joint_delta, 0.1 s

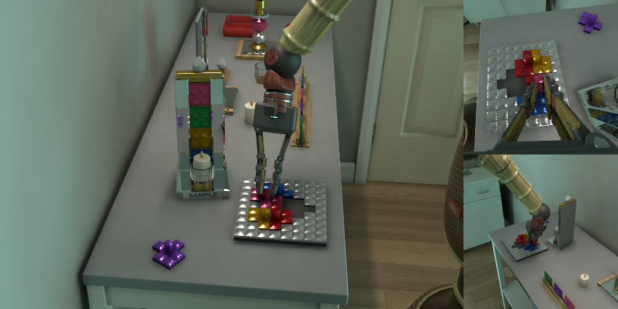R joints 12 39 5 102 -128 -41 -124, 667 9 51, 19 48 -86, 94 -35 1, 16. Torso joints 135. Base. Camera 917 1154 871, -12 -84 -54, -99 15 0

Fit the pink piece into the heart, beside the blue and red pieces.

R498501499500495504511511 B500500500
